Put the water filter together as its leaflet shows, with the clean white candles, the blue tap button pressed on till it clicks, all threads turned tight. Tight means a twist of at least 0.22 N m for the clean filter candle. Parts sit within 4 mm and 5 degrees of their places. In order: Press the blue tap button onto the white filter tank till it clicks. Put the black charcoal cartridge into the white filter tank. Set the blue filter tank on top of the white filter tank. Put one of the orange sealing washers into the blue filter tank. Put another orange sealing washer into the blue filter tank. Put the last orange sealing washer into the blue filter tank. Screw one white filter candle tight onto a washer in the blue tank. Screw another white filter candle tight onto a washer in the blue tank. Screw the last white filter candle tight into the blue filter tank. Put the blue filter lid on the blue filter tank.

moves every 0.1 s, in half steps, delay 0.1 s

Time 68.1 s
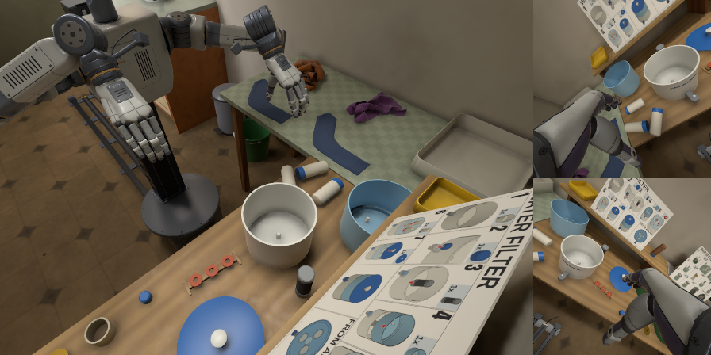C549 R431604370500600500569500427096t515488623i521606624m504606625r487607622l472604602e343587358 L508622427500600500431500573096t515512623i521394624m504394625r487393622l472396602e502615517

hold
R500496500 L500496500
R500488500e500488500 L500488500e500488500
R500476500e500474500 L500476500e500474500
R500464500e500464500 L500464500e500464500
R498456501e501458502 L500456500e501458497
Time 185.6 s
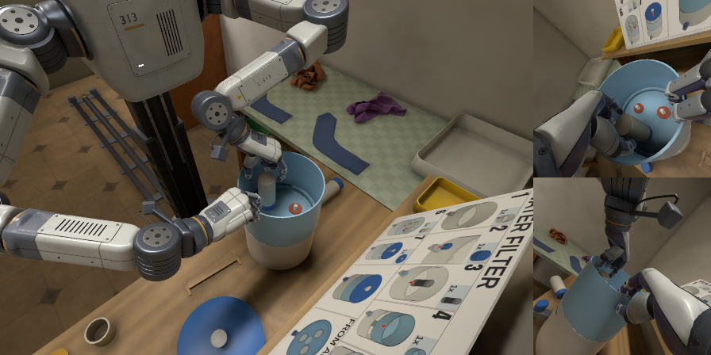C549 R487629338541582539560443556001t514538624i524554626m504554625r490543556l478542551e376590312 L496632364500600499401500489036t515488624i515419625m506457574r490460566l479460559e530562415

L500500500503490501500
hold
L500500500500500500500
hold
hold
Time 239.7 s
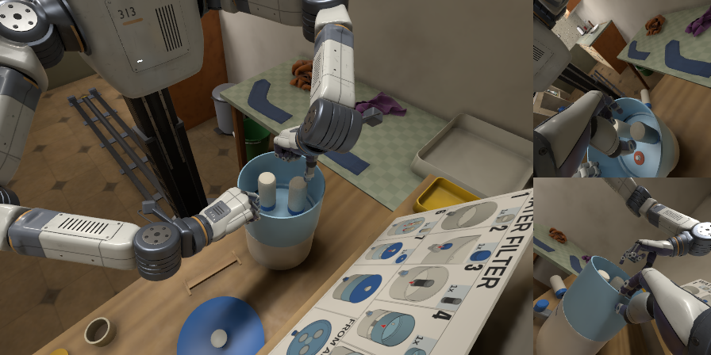C549 R487629338541582539560443557000t514539623i523553625m506553625r490543556l478542551e376596316 L516617360500600500540500408037t515489625i515418625m507457574r490460566l479461559e529554413

R500500500502498499500t500499500i499501500m501501500l499500500 L496500531500460500500
Rt500497500i500502500m501503500 L494500544500444500500
Rt500495500i500504500m500504500 L492500552500434500500e553502580
Rt500484500i500515500m500516499r500499502l501498502 L489500554502430499500e552498590
R501498502t501481500i499517500m500516500r500498506l502497504 L489500554502428499500e546498596
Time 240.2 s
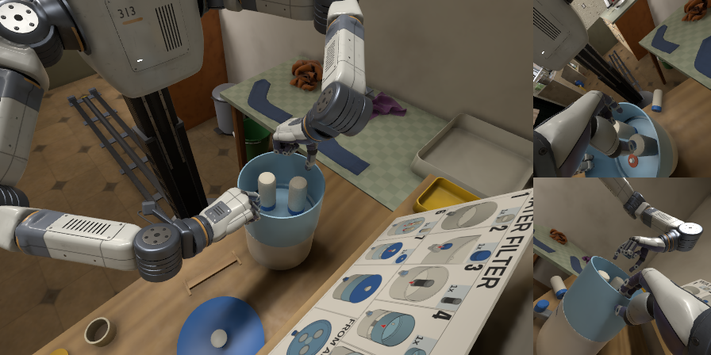C549 R487629338541582540559443557009t514534624i524558626m506557625r490543556l477542551e376597317 L514617370501600501576500435039t515490625i515416625m507457574r490460566l479461559e540555431

R500484500t501490501i500511500m500511500r500499504l501499503 L489500554501428502500e541500604
R500466500t500498500r500497504l501500502 L491500553501430502500e534498606
R501452502500502500500t500503500r500498504l500500502e493488493 L491504553501430502500e525498607
R499446503500504500500t500502500e489486490 L491508550501430502500e518498607
R496448517500522500500l500500502e463476490 L491514546501430502500e511502604
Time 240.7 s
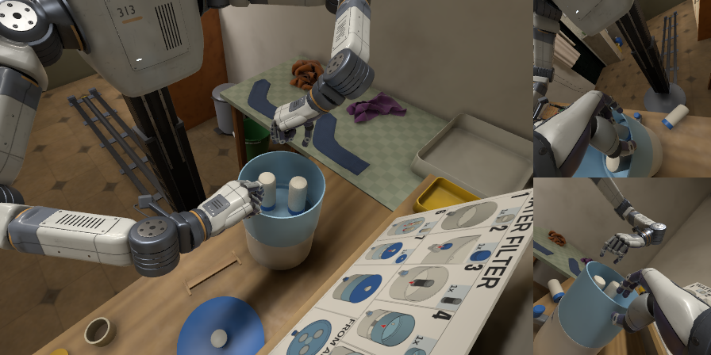C549 R487621338542582539560443556035t515522624i524572626m506571625r490539563l478540556e375594316 L511618385500600503600500497039t515490625i515416625m507457574r490460566l479461559e548554460

R495452534498542501500r500501501e470482497 L491518539500432500500e504502597
R492472533500538500500r500501501l500500502e451466493 L492516529500452500500e499502567
R493486523501524497500r500501501 L495510515501474502500
R497496511501516497500r500500501 L500508504501484502500
R501502509502514499500r500500501l501500501 L502510503500486500500
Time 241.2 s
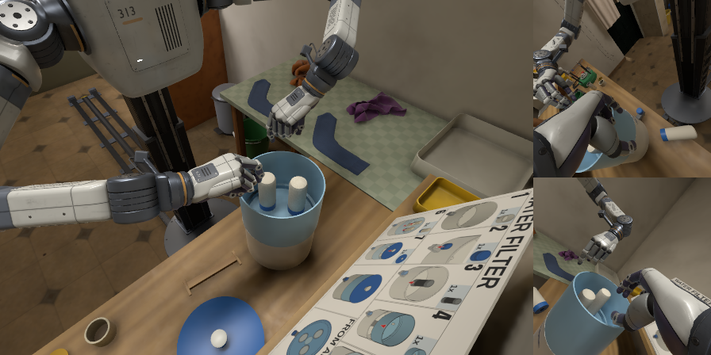C549 R486613345550582526573443539034t515522624i524572626m506571625r490540565l478540558e364586314 L509621393498600503591500541039t515490625i515416625m507457574r490460566l479461559e549555475

R501500509500514500500 L501508506500486500500
R499498513498514501500e495464489 L498508508500486500500
R497498514500514500500e498452485 L496508509500486500500
R495500515500514500500e499468491 L498508508500486500500
R497500514500514500500e496490498 L499508506500486500500
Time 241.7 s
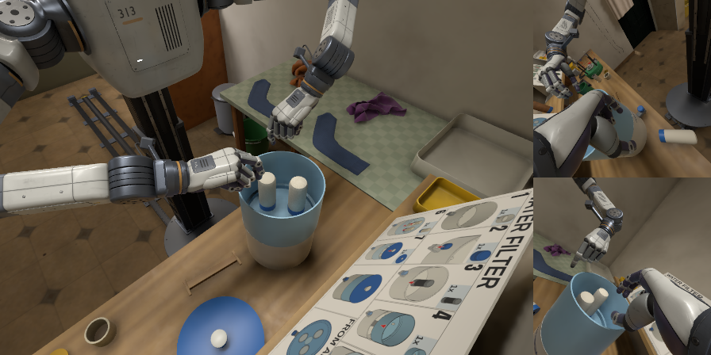C549 R486613347554582519577443528034t515522624i524572626m506571625r490540566l479540559e363578311 L509624394498600503585500553039t515490625i515416625m507457574r490460566l479461559e548555480

R499498517500514500500e495520508 L500508504500482500500
R499500522500520500500e492566524 L500514507500476500500
R497502525500526500500 L499518513500472500500
R499502524500530500500 L497518514500472500500
R499502524500530500500 L499520513500472500500
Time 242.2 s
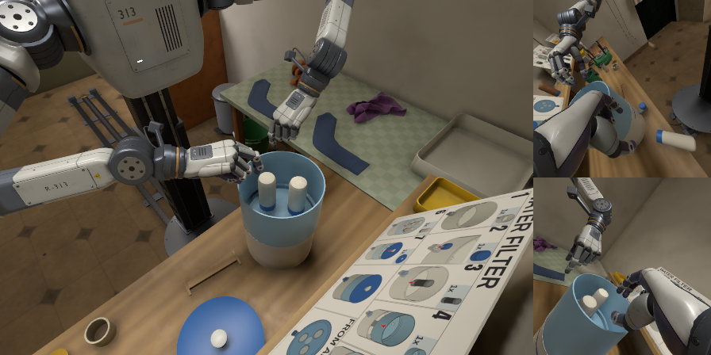C549 R486613353556582509581443514034t515522624i524572626m506571625r490540566l479540559e362594318 L509627397497600503572500570039t515490625i515416625m507457574r490460566l479461559e547556486

R499506532499536498500 L499528513500462500500
R498510546497550499500 L497538518501446502500
R498510558499562498500 L494542525501438502500
R498508560499564498500 L494542528500436500500e483540544
R498508558498560501500 L495544527500434500500e479562549
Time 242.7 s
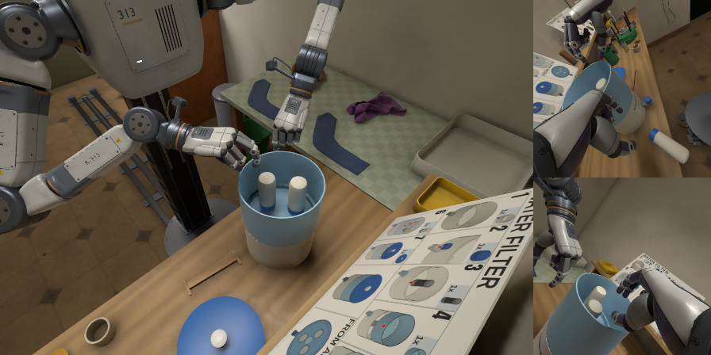C549 R485615363556582484578442477034t515522624i524572626m506571625r490540566l479540559e373626345 L507637401495600502534499594039t515490625i515416625m507457574r490460566l479461559e544560496

R498506546498548501500 L497546525500432500500e478562540
R500506533498534501500 L499548524500430500500e483550525
R500506519498520501500 L498546523498428501500
R500504512498510501500 L497546521498430501500
L495548522499428498500
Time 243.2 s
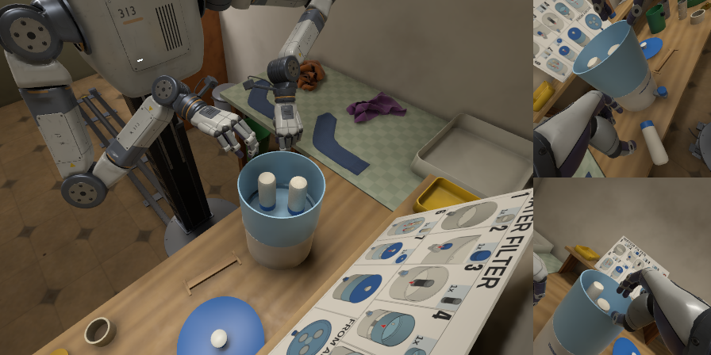C549 R484616371547582466566442452034t515522624i524572626m506571625r490540566l479540559e384636365 L506649409493600499470499595039t515490625i515416625m507457574r490460566l479461559e539575502

L494548525499428498500
R500500500501500502500 L495548527500428500500e489564471
R500500500 L497548525500430500500e486566466
R502500499500500500500 L496550524500430500500e480572465
L494550525500428500500e473574465
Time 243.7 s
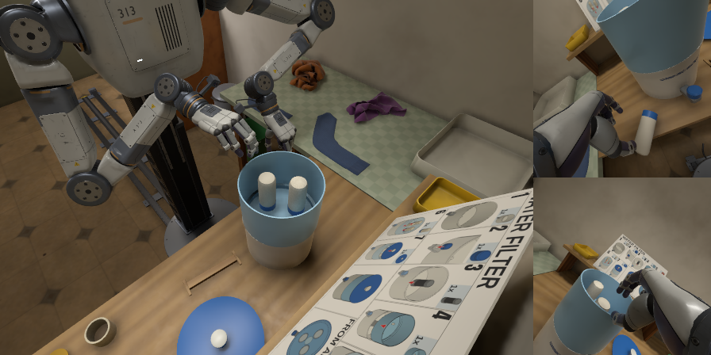C549 R484616372546582466566443451034t515522624i524572626m506571625r490540566l479540559e385636365 L505662415495600493417500556039t515490625i515416625m507457574r490460566l479461559e535593495

R500500500 L494548525500428500500e469570465
L494546525502434499500
L496538519502448499500
L497526514502464499500
L498516508502478499500
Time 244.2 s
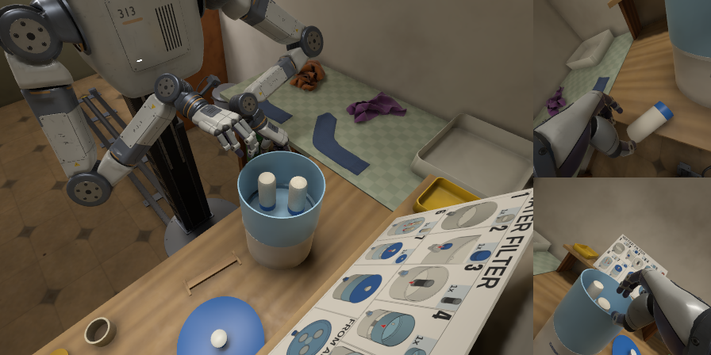C549 R484616372546582466566443451034t515522624i524572626m506571625r490540566l479540559e384636365 L504674421500600491400500502039t515490625i515416625m507457574r490460566l479461559e527608490

L499508506500488500500
hold
L500502500
hold
hold
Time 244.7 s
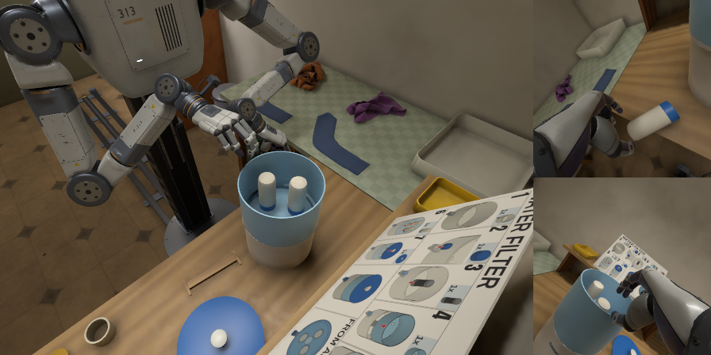C549 R484616372546582466566443451034t515522624i524572626m506571625r490540566l479540559e384636365 L504675422500600491400500494039t515490625i515416625m507457574r490460566l479461559e526609489

R500518500t500505500i500494500m500495500 L502520499t500498500i500502500
R500536500 L502540499t500493500i501507500m500500498r500500499l500500499
R500542500i500493500m500495500 L500544500t500496500i500504500m500500499r500499500l501500500e495510492
R500540500t500504500i500493500m500495500 L500540500t500502500i500499500m499500500r500500501l500500501
R500536500t500504500i500493500m500495500 L502534499r500500501l500500501
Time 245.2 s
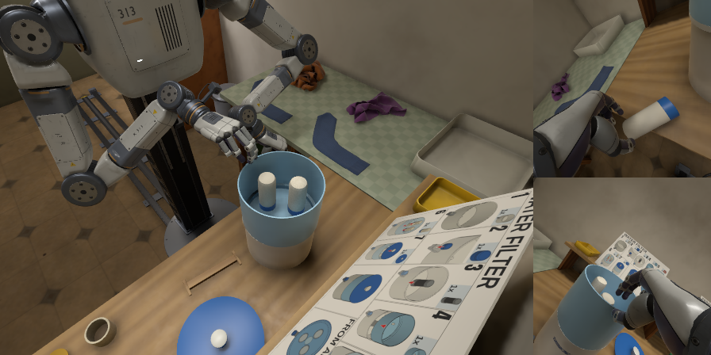C549 R484623372546582466566443451023t515527624i524565626m506566625r490540566l479540559e379636365 L504683422500600491400500494032t515486625i515421625m507457573r490460566l479461559e525611488

R500528500t500504500i500493500m500495500 L500528500m500500501
R500520500t500504500i500493499m500495500 L500520500
R500512500t500504500i500493499m500495500 L501514502
Rt500504500i500498500m500495500
R500502500t500504500m500495500
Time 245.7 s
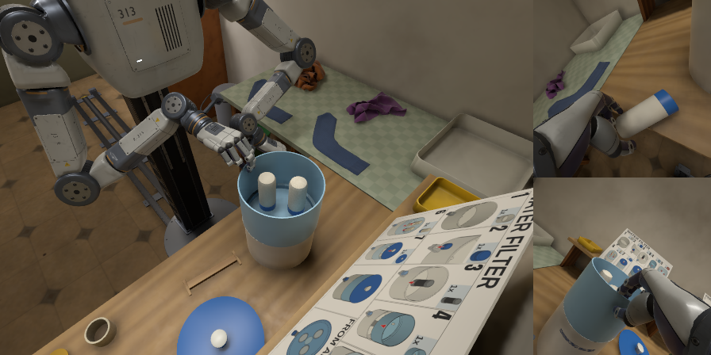C549 R484629372546582466566442451009t515533624i525556626m506558625r490540566l479540559e376636365 L504689422500600491400500494037t515489625i515418625m506457574r490460566l479461560e523613488

Rt500505500i499499499m500495500
Rt500505500m500499499
Rt500503499i499496499m500497498 Lt500495500i500505500
Rt501509496i498493498m499493496r500500498l500500499
Rt501516493i498489496m499490495r500500497l500500497 Lt500495500i500505500
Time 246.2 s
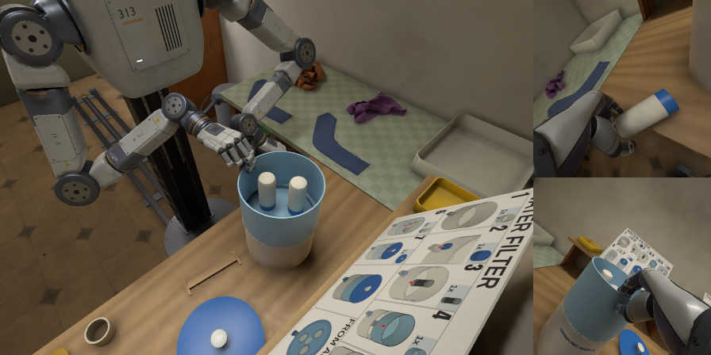C549 R484629372546582466566443451003t515537624i524556626m507555626r490540566l479540559e376636366 L504689422500600491400500494034t515487625i515420625m506457574r490460566l479461560e523613488

Rt502518493i498489496m499489495r500500497 Lt500496500i500505500
Rr500500497l501500498 Lt500496500i500505500
Rr500500497l501501498 Lt500496500i500505500
Rr500500497l501501498 Lt500499500i500501500
Rr500500497l500500498 Lt500495499i501506499m500500499r500500498l500500499
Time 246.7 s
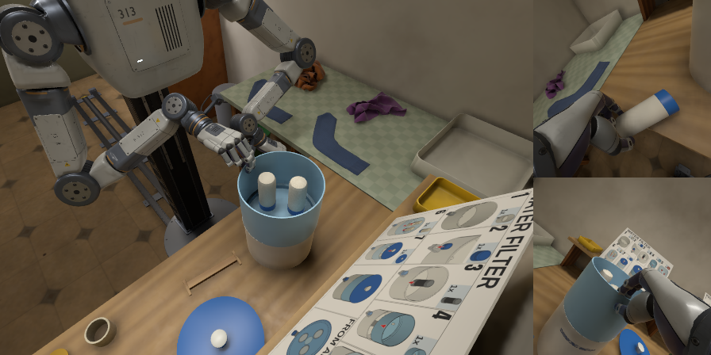C549 R484629371546582466566443451000t515539624i524554625m506554625r490540561l479540555e376636366 L504689422500600491400500494027t515483625i515425626m506457574r490460566l479461560e523613488

Rr500500497l500500498 L499496498t500493499i501508499m500500497r500500497l501500497
L504478495t500492499i501509499r500500497
Rr500501498l500501498 L512456490m500500497r500500497l501499497
L519444488502500499500m500500497r500500497e521478496
L522440486t501492499m500500497r500500497l500500498e523474495
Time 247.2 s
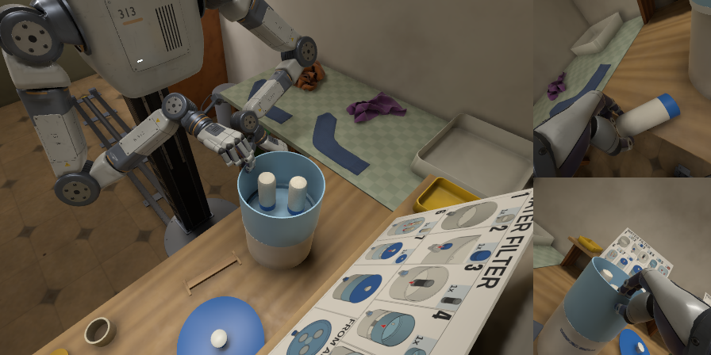C549 R484629372546582466566443451000t515538624i524554625m506553625r490540558l479541552e376636366 L506683421500600491400500494026t515482625i516426626m506457571r490460562l479460556e526610488

Rr499501499l500501499 L526438486m500500497r500500497l500500498e521474499
L530436488e523472502
L534438490503500501500m500500497r500499498l500499498e523470502
Rr500502499 L539438490e522466501
L538438488503500501500
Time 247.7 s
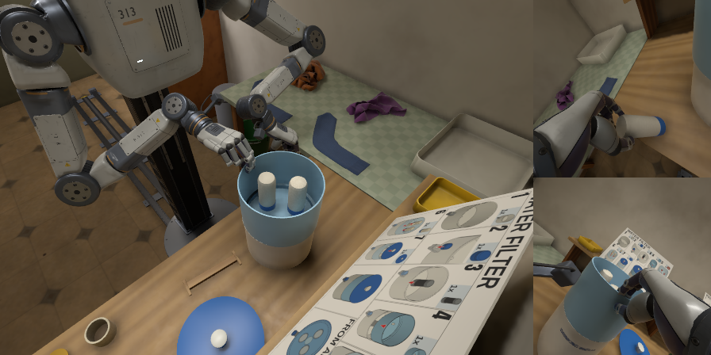C549 R484629372546582466566443451000t515538624i524554625m506553625r490541557l478542551e376636366 L514666417500600493400500494026t515482625i515427626m506457566r490459559l479460553e532602488

L539434487504498500500t501492499i500507499m500499499r499499499l500499499
L543422482504496500500
L546412479504496500500
L545406474503496501500e525460480
L544404472503494501500e525460472
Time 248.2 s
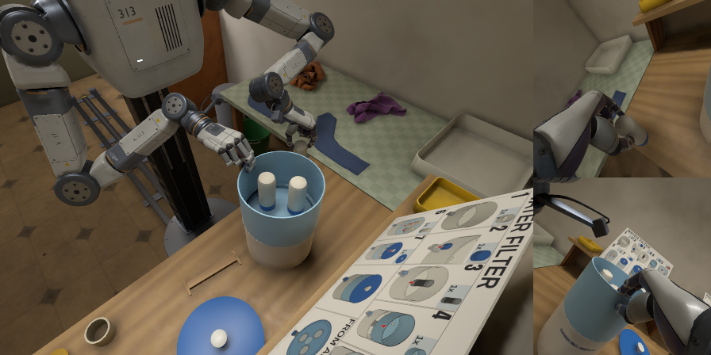C549 R484629372546582466566443451000t515538624i524554625m506553625r490543556l478542551e376636366 L526645413500600496400500491026t515482625i515426626m506456565r490458558l478458552e538592486

L541404472504494500500e526458467
L537406469504494500500e536432459
L528412466503492501500e539404449
L522418463503490501500e533394444
L513418457503486501500e526394439
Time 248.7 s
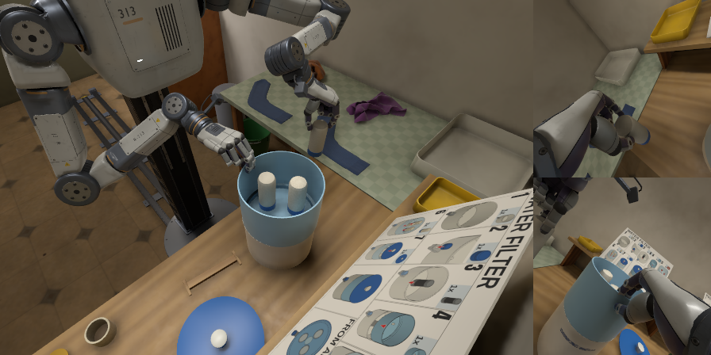C549 R484629372546582466566443451000t515538624i524554625m506553625r490543556l478542551e376636366 L535620404500600499401500485026t516482625i515426626m506456565r490458558l478458552e547572474

L505414447500480500500e514386425
Re500500500 L495412435500476500500e501380412
L485416427500474500500e487386404
L474426422500472500500e472402395
L462440417500470500500e461418392
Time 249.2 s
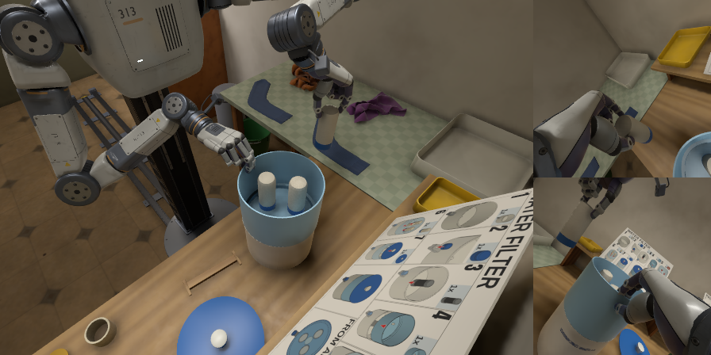C549 R484629372546582466566443451000t515538624i524554625m506553625r490543556l478542551e376636366 L535598388500600500407500464026t516482625i515426626m506456565r490458558l478458552e546542449

L453456414500470500500e448428391
L443474413500472500500e436436391
L436486413500474500500e426444393
L431496413500474500500e424470397
L431504416500476500500e428504404
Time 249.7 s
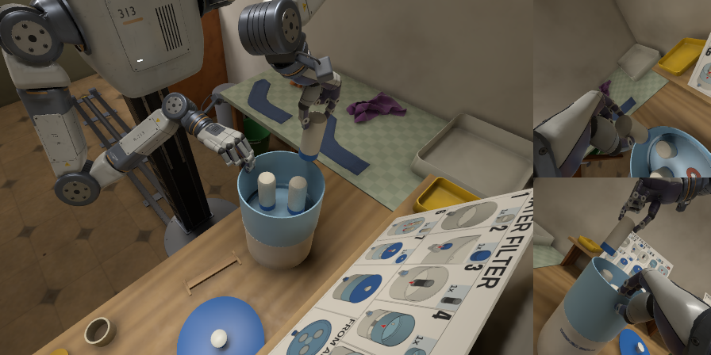C549 R484629372546582466566443451000t515538624i524554625m506553625r490543556l478542551e376636366 L520590364500600500420500440026t516482625i515426626m506456565r490458558l478458552e528527420

L431514420500478500500e430520414
L439518432498484501500
L455516455498490501500
L472512475498494501500
L485508488
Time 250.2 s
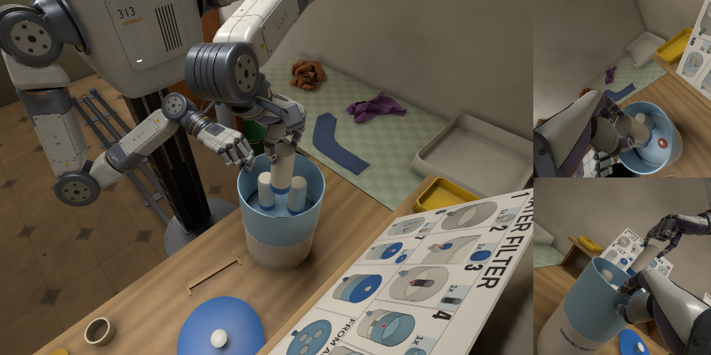C549 R484629372546582466566443451000t516538624i524554625m506553625r490543556l478542551e376636366 L504594346500600501430500428026t516482625i515426626m506456565r490458558l478458552e513533403

L494504494
L498502497
Lt499492499r500499500
hold
hold
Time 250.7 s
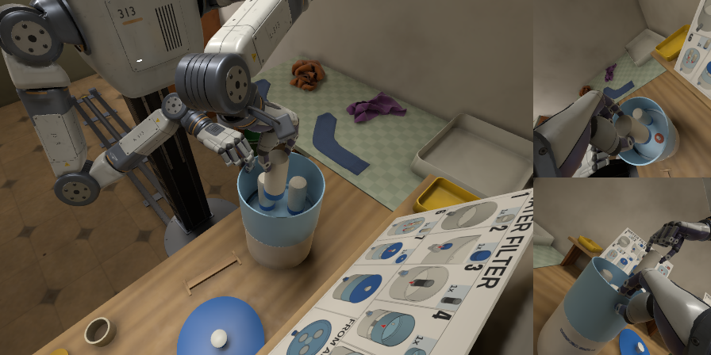C549 R484629372546582466566443451000t516538624i524554625m506553625r490543556l478542551e376636366 L503595345500600500431500428026t515482625i515426626m506456565r490458558l478458552e512534402

L502522503498498497500t500491498i501510498e510524501
Rt501518493i498492497m499490494 L503548505494498494500t501485498i502515497e520548502
L502568503494500494500t501484497i502516496m500500499r500500499e518562498
L501576502t501482497i502517496e512568497
L498580501m500499499r500499498l500500499e507570496
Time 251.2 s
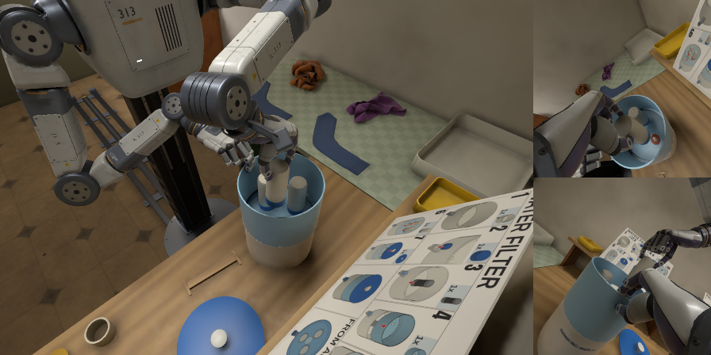C549 R484629372546582466566443451000t515538624i524554625m507553625r490543556l478542551e376636366 L503606345503600497431500427025t515482624i515427625m506456564r490458557l478458552e516546401

Re501500497 L498578501m500499499e502568496
L498562501e500558500
L500544500
L500524500
L499514503
